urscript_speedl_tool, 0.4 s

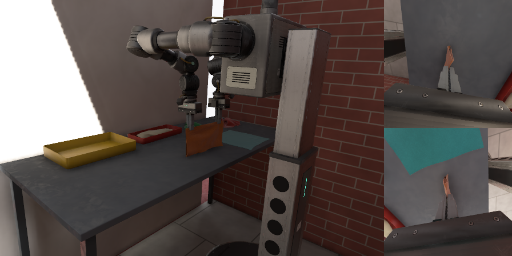R 152 310 1375, 2 100 -7, 73 -6 -68, 2. L 7 311 1220, 7 100 -2, -72 7 69, 2. Base. Camera 448, 1 25 97, 100 -4 0

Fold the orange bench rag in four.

speedl(in_tool([-0.003, -0.082, 0.056, -0.29, 0.01, -0.02]), a=5) # right
rq_move(255) # right
speedl(in_tool([0.007, 0.075, 0.057, 0.27, -0.02, -0.04]), a=5) # left
rq_move(255) # left
set_base([0.000, 0.000, 0.000])
